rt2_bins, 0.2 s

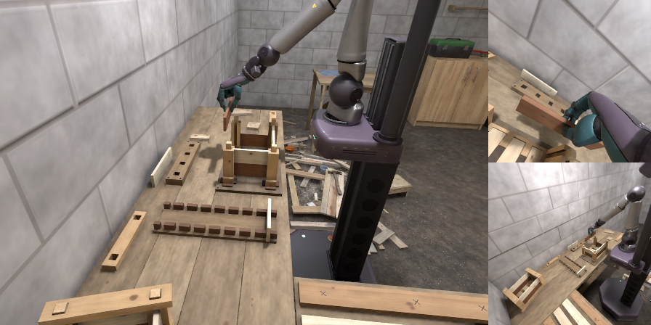R 471 2 220, 11 0 -99, 99 -4 11, 5, tips 15 36 125, 24 56 126, 6 57 125, -10 43 56, -22 42 51. Base. Camera 326 1038 606, 7 -86 -51, -100 -9 3

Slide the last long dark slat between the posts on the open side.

0 125 134 129 128 128 128 255 128 128 128 128 128 128 128 128 128 128 128 128 128 128 128 128 128 128
